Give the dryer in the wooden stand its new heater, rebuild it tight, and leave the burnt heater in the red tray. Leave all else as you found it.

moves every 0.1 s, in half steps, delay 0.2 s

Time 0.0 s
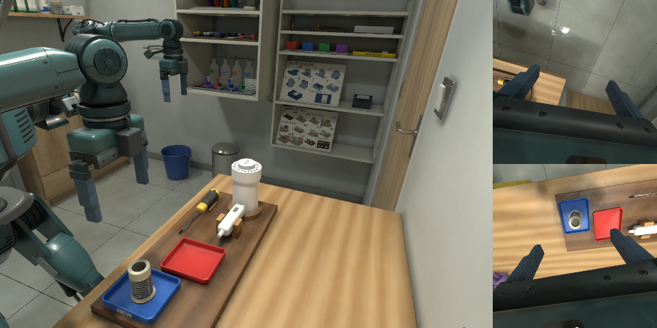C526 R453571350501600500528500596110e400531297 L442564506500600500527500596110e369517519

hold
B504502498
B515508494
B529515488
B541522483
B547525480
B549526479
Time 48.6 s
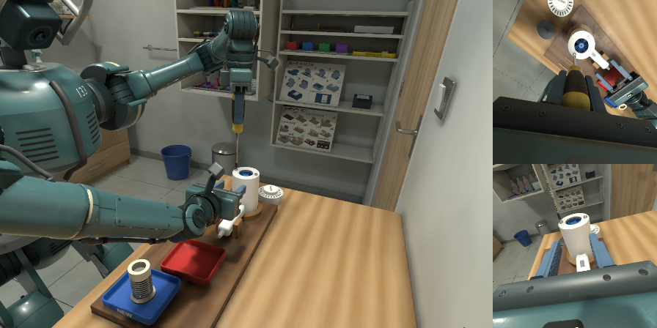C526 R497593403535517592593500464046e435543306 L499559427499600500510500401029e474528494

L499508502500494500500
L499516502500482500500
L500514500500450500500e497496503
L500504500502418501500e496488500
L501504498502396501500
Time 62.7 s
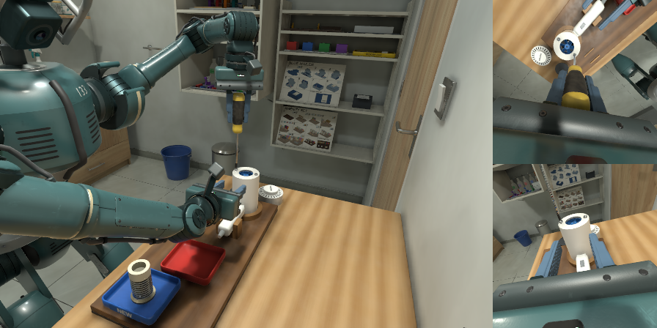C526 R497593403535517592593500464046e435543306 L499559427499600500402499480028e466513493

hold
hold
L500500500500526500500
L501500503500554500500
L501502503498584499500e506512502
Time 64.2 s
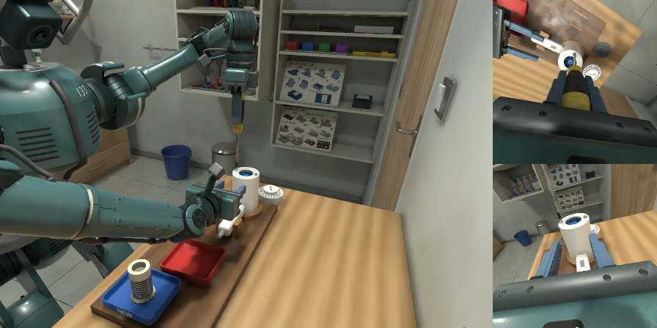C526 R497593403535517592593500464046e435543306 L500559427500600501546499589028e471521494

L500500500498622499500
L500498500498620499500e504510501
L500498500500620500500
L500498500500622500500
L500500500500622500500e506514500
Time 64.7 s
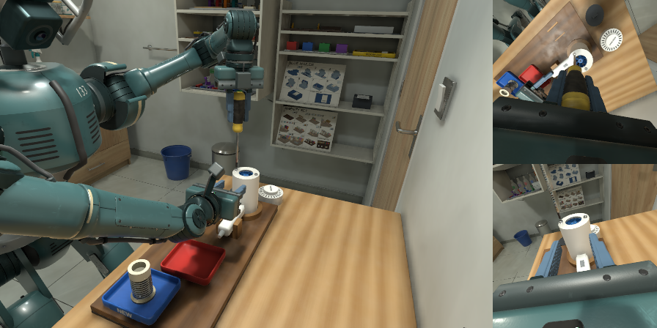C526 R497593403535517592593500464046e435543306 L500559427500600500600500510028e473525494

L499500502498620499500
L497500501498622499500e502506501
L498500499498622499500
L500500500500616500500
L500500500500596500500
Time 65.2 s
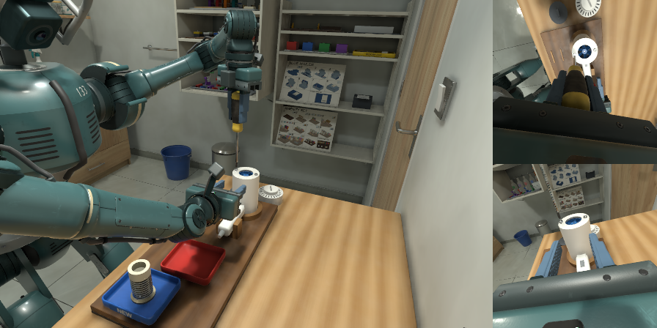C526 R497593403535517592593500464046e435543306 L499559427499600500552500414028e474528494

L500500500500570500500
L500500500498538499500
hold
hold
hold
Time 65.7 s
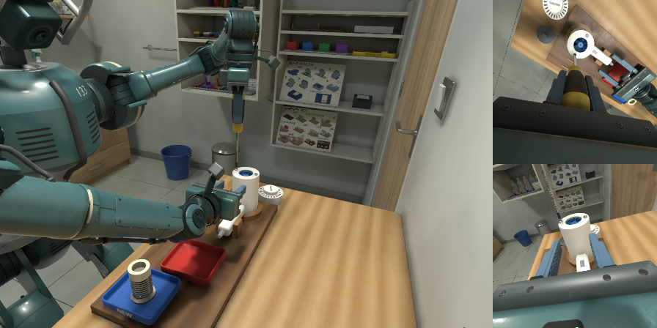C526 R497593403535517592593500464046e435543306 L499559427499600499500499400028e475530493

L498508499500494500500e497496503
L497514501500484500500e496498505
L499512502502462501500e497498503
L500504500502438501500e497494501
L501504498502410501500
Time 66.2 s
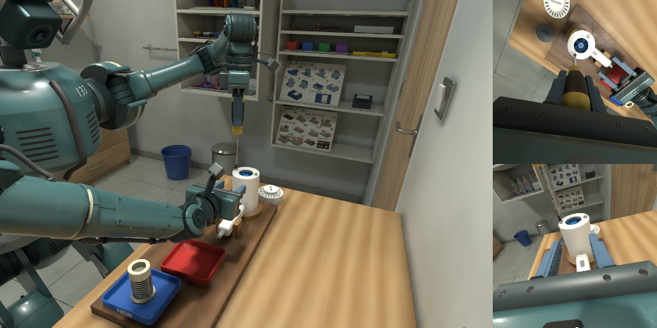C526 R497593403535517592593500464046e435543306 L499561427499600499514499401028e475530494

L500504500502390501500
L500504500502382501500e496490500
L500504500502378501500
L502504501502378501500e493486502
L502504501502378501500
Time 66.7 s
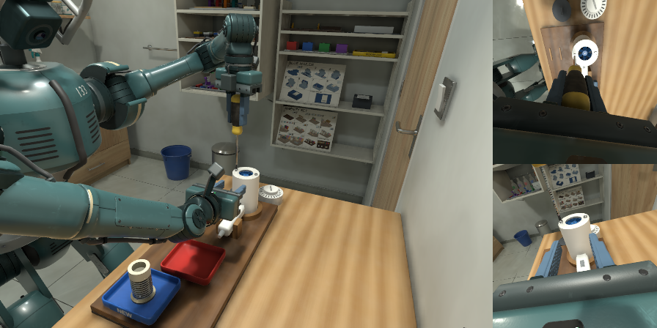C526 R497593403535517592593500464046e435543306 L499561427500600500594500466028e474527494

L502504501502378501500
L502504501502380501500e493486502
L502504501502378501500
L501504503502378501500
L501504503502380501500e493488502
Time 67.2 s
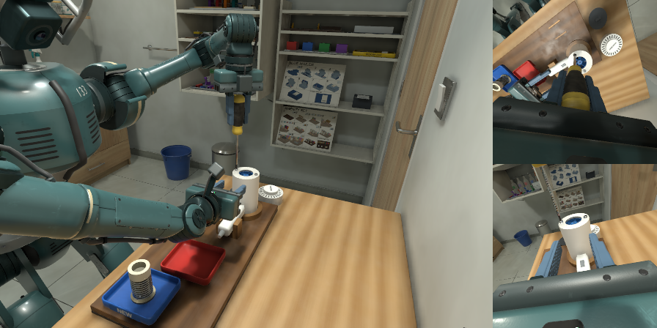C526 R497593403535517592593500464046e435543306 L500561427500600500579500562028e472524494

L501504503502378501500
L499504502502378501500
L499504502502378501500e491484501
L499504502502380501500
L499504502502378501500
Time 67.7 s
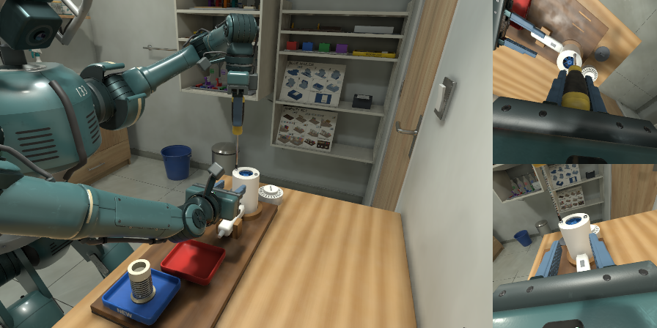C526 R497593403535517592593500464046e435543306 L500561427500600500480500598028e470520495

L499504502502378501500e492484499
L499504502502382501500
L499504502502400501500
L500504500501420503500e492486497
L500500500501444503500
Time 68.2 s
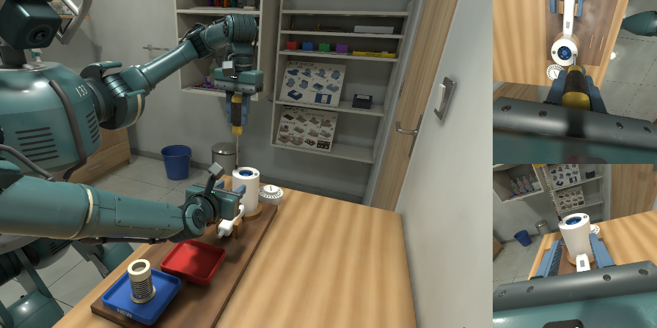C526 R497593403535517592593500464046e435543306 L499560427500600500405500530028e468517495

L500498500502462501500
L499496502502472501500
L499496502500476500500
L499496502500480500500
L500496500502482501500
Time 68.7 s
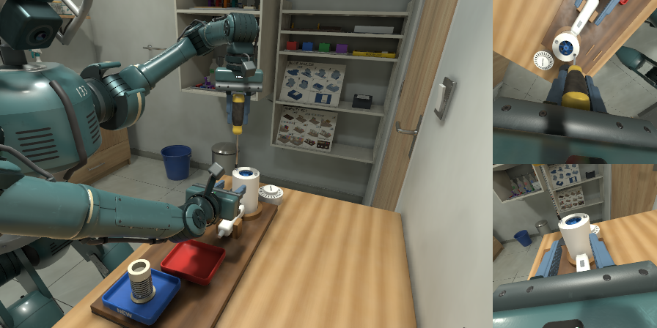C526 R497593403535517592593500464046e435543306 L499560427499600500400499493028e467515494

L500496500502486501500
L500496500502490501500
L500496500500492500500
L500494500500494500500
hold
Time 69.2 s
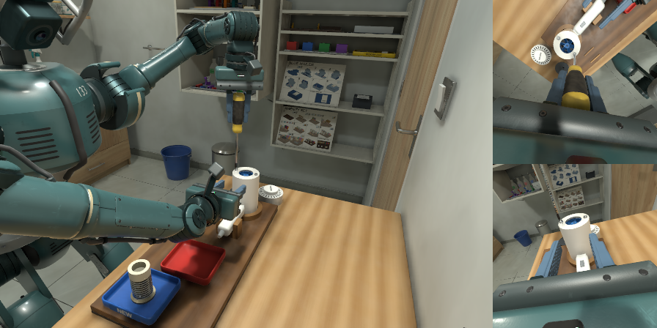C526 R497593403535517592593500464046e435543306 L499559427499600501402499480028e467514494

hold
hold
L515498493498510499500
L535496485498526499500
L555498478500558500500
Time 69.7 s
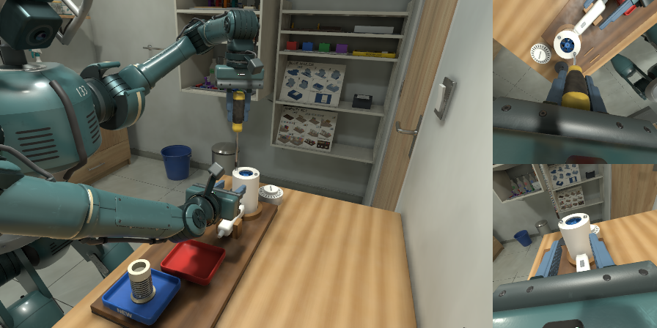C526 R497593403535517592593500464046e435543306 L500558427499600500402499482028e467514493

L563500474501588498500e530502453
L547504481499604497500e522506468
L525506490498612499500e516514487
L507504498498616499500e511518498
L502502501498616499500
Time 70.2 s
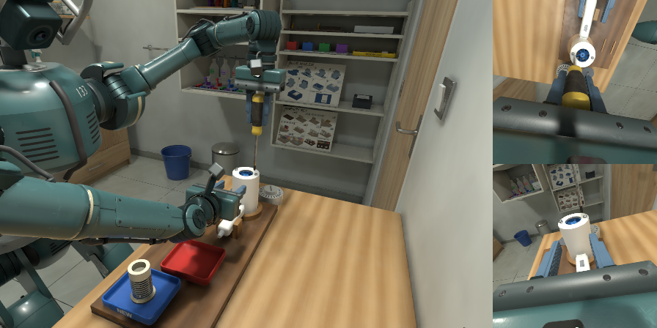C526 R497593403535517592593500464046e435543306 L513559422499600501418499557028e474515485

L500500500498616499500
L500500500500614500500e506512500
L498500499500612500500
L498498499500616500500
L500500500498614499500e506512502
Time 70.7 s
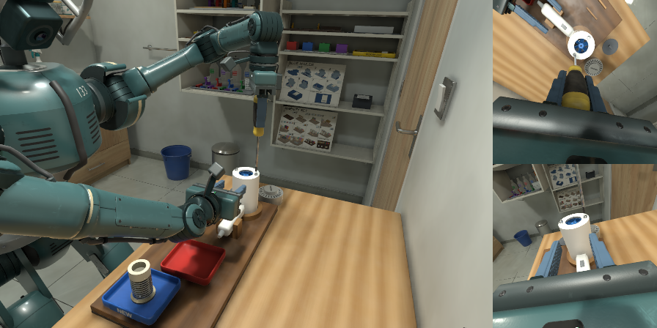C526 R497593403535517592593500464046e435543306 L513559422499600501509499600028e476520485

L500500500498614499500
L500498500498614499500
L500500500500616500500e504510500
L500500500500614500500
L500498500499614497500
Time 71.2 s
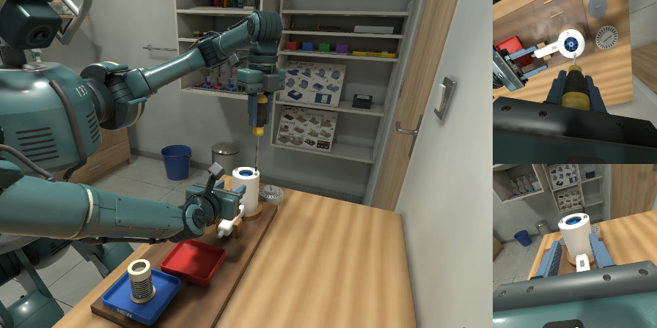C526 R497593403535517592593500464046e435543306 L513559422499600500591501541028e477523485

L500500500498614499500e504510500
L500500500500616500500
L501500498500616500500
L501498498498616499500e503506499
L500500500498616499500
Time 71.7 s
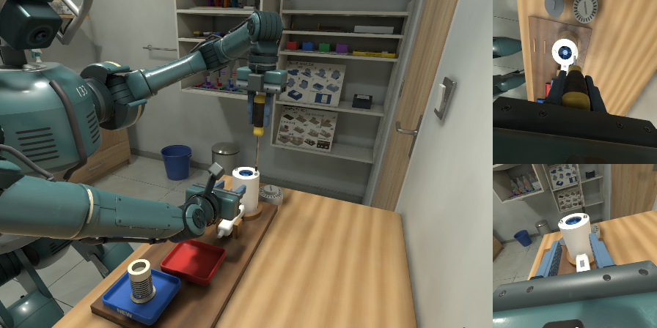C526 R497593403535517592593500464046e435543306 L513559422499600500580501441028e479527485

L500498500499616497500
L500500500500614500500e503506499
L500500500500614500500
L500498500498614499500
L499500502498608499500
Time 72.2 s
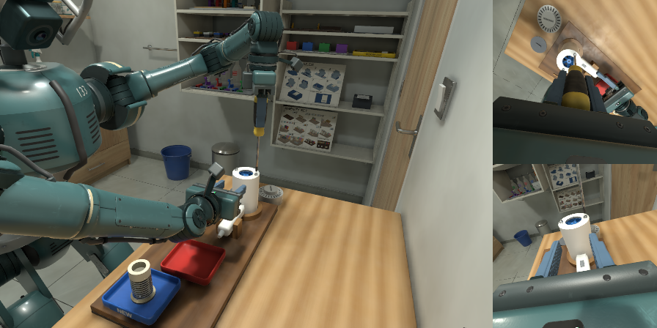C526 R497593403535517592593500464046e435543306 L513559422499600500488500401028e480528485

L500500500500584500500e503506499
L500500500500560500500
L500498500500532500500
hold
L500500500
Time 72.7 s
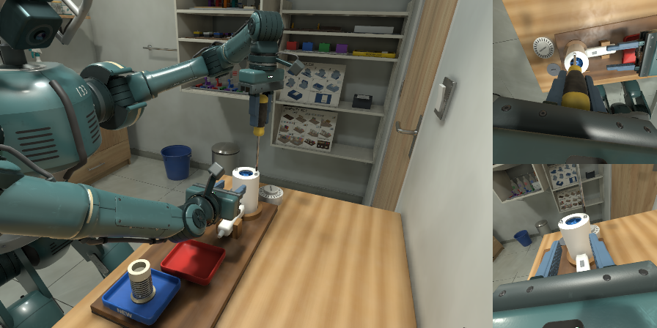C526 R497593403535517592593500464046e435543306 L513559422499600500428499431028e481531484

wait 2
L498504499
L498508499500498500500
L500514500500494500500
L500514500500482500500
L500510500500450500500
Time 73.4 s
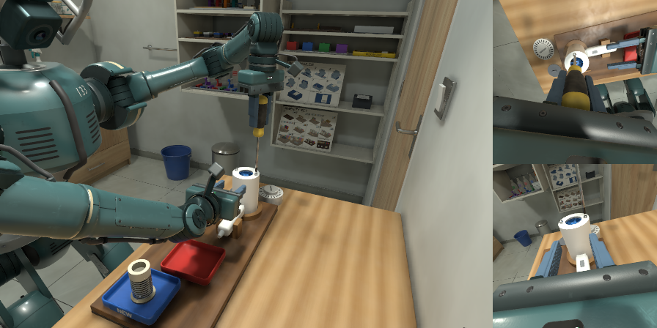C526 R497593403535517592593500464046e435543306 L513560422499600500429499430028e481531485

L500506500500416500500e497494503
L501506498499392502500
L501504498501384503500e495488502
L501504498502380501500
L501504498500378500500
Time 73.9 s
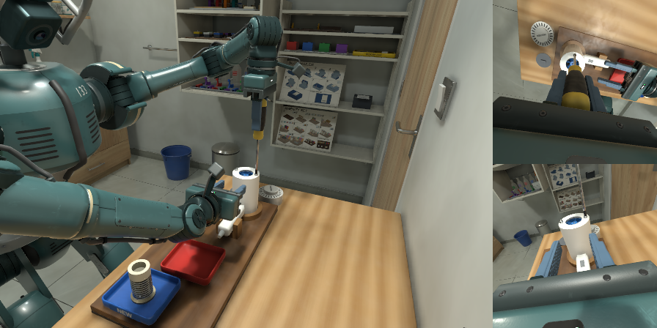C526 R497593403535517592593500464046e435543306 L513562422499600500487500401028e480530485

L500504500500376500500e495490502
L500504500499376502500
L501504498500378500500
L501504498502380501500e496488499
L503504499501380503500
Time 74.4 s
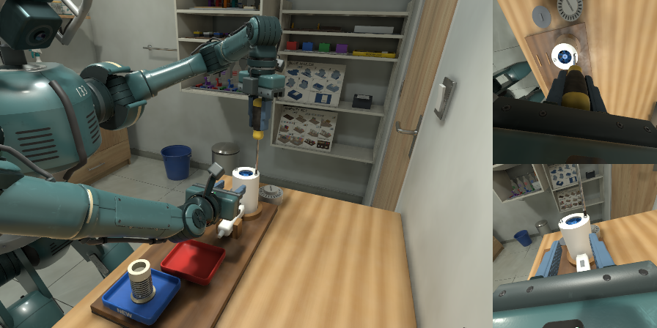C526 R497593403535517592593500464046e435543306 L513561421500600500583500445028e479527486

L502506501499376502500e496486500
L500506500500378500500
L500506500500380500500
L501506498501378503500e494488498
L502506501501378503500
